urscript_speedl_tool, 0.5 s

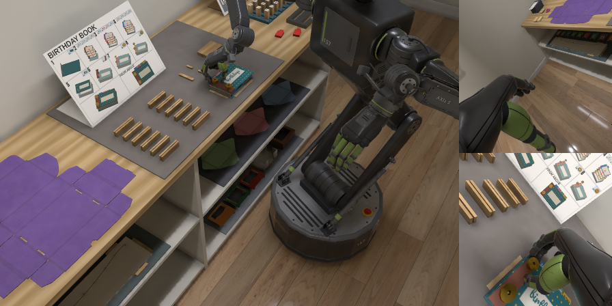R -73 1132 1459, 0 100 1, -97 0 23, 33, tips 15 23 124, 23 71 125, 6 71 125, -10 40 66, -21 39 60. L 292 891 839, 0 100 0, 84 0 54, 96, tips 15 12 123, 21 -106 124, 4 -106 125, -13 -107 122, -28 -104 102. Base. Camera 1990, -1 73 69, 100 2 0

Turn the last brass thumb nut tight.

speedl(in_tool([-0.004, 0.000, -0.002, -0.02, 0.00, -1.00]), a=5) # right
rq_move(166) # right
set_thumb([0.000, 0.000, 0.000]) # right
set_index([0.000, 0.000, 0.000]) # right
set_middle([0.000, 0.000, 0.000]) # right
set_ring([0.000, 0.000, 0.000]) # right
set_little([0.000, 0.000, 0.000]) # right
speedl(in_tool([0.002, 0.003, -0.002, 0.00, 0.00, 0.00]), a=5) # left
rq_move(0) # left
set_thumb([0.000, 0.000, 0.000]) # left
set_index([0.000, 0.000, 0.000]) # left
set_middle([0.000, 0.000, 0.000]) # left
set_ring([0.000, 0.000, 0.000]) # left
set_little([0.000, 0.000, 0.000]) # left
set_base([0.000, 0.000, 0.000])
